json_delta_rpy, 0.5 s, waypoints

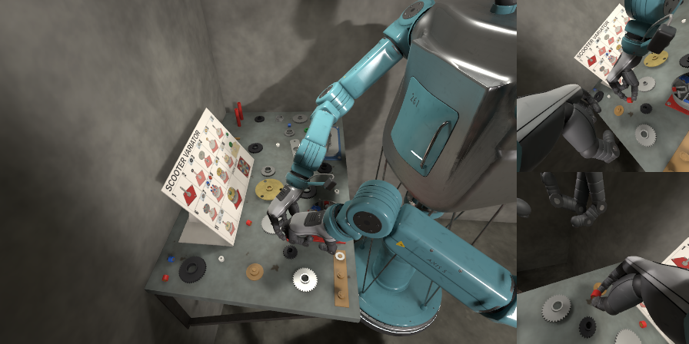R 496 142 132, -7 34 -94, 96 29 4, 2, tips 15 35 124, 16 60 126, 6 45 62. L 461 238 223, 0 0 -100, -87 50 0, 26, tips 16 -18 107, 16 -75 107, 6 -44 74. Base. Camera 538 545 757, 2 -73 -69, -99 9 -12

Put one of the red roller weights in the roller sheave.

{"right": {"position": {"x": -81.6, "y": -13.9, "z": -0.1}, "rotation": {"roll": -6.6, "pitch": -0.9, "yaw": 21.5}, "grip": 0.00, "thumb": {"thumb_x": 1.3, "thumb_y": 7.8, "thumb_z": -2.1}, "index": {"index_x": 1.0, "index_y": -7.5, "index_z": -2.2}, "middle": {"middle_x": 0.0, "middle_y": 0.0, "middle_z": -0.1}}, "left": {"position": {"x": 0.1, "y": -0.1, "z": 0.1}, "thumb": {"thumb_x": 0.1, "thumb_y": 0.8, "thumb_z": 0.1}, "index": {"index_x": 0.0, "index_y": -0.1, "index_z": -0.1}, "middle": {"middle_x": 0.0, "middle_y": 0.0, "middle_z": 0.1}}, "base": {"forward": 0.0, "left": 0.2, "turn_left": 0.0}}
